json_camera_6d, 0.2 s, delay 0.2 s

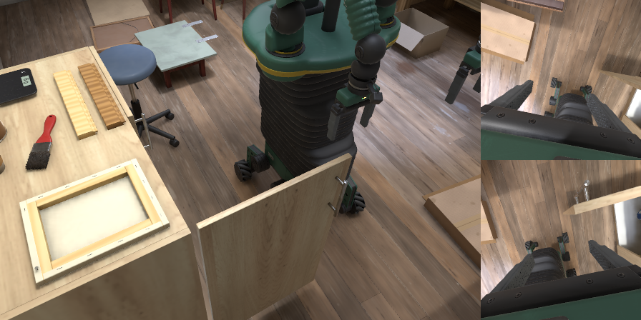R 315 -93 1102, 0 67 74, -89 34 -31, 109. L 679 -203 1141, 1 67 74, -89 34 -31, 110. Base. Camera 1653, -1 -67 -74
{"right": {"position": [0.315, -0.093, 1.102], "rotation": [0.460, 0.654, -0.600, -0.888, 0.342, -0.308], "gripper": 0.109}, "left": {"position": [0.679, -0.203, 1.141], "rotation": [0.460, 0.655, -0.600, -0.888, 0.343, -0.306], "gripper": 0.110}, "base": [0.000, 0.000, 0.000]}

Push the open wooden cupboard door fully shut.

{"right": {"position": [0.260, -0.054, 1.047], "rotation": [0.460, 0.655, -0.599, -0.888, 0.342, -0.308], "gripper": 0.040}, "left": {"position": [0.679, -0.203, 1.141], "rotation": [0.460, 0.655, -0.600, -0.888, 0.343, -0.305], "gripper": 0.110}, "base": [0.000, 0.000, 0.000]}
